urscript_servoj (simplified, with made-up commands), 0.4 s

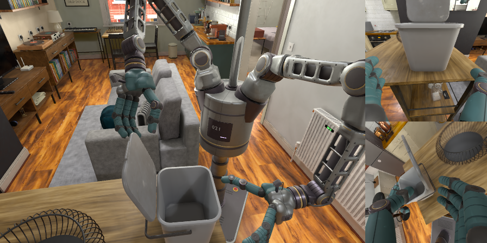R joints 67 19 66 128 -15 10 93, 672 -166 371, 58 43 -69, 10 -88 -47, 76, tips 0 -54 232, 37 50 235, 0 50 235, -37 50 235. L joints 32 58 -11 106 -98 -73 95, 652 218 91, 52 -84 -19, -85 -52 -1, 202, tips 0 147 211, 37 -146 216, 0 -146 216, -37 -146 216. Torso joints 406. Camera 1170 255 827, -75 -37 -55, -44 90 0
right: servoj([1.1732, 0.3281, 1.1471, 2.2283, -0.2593, 0.1750, 1.6225])
right: rq_move(159)
right: set_thumb([0.000, -0.054, 0.232])
right: set_index([0.037, 0.050, 0.235])
right: set_middle([0.000, 0.050, 0.235])
right: set_ring([-0.037, 0.050, 0.235])
left: servoj([0.5652, 1.0156, -0.1927, 1.8487, -1.7050, -1.2725, 1.6496])
left: rq_move(0)
left: set_thumb([0.000, 0.147, 0.211])
left: set_index([0.037, -0.146, 0.216])
left: set_middle([0.000, -0.146, 0.216])
left: set_ring([-0.037, -0.146, 0.216])
set_torso([0.406])

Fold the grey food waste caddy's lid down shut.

right: servoj([1.1181, 0.3347, 1.0966, 2.2143, -0.2673, 0.1706, 1.6341])
right: rq_move(171)
right: set_thumb([0.000, -0.047, 0.232])
right: set_index([0.037, 0.043, 0.235])
right: set_middle([0.000, 0.043, 0.235])
right: set_ring([-0.037, 0.043, 0.235])
left: servoj([0.5511, 1.0205, -0.1822, 1.8525, -1.6869, -1.2573, 1.6451])
left: set_thumb([0.000, 0.145, 0.212])
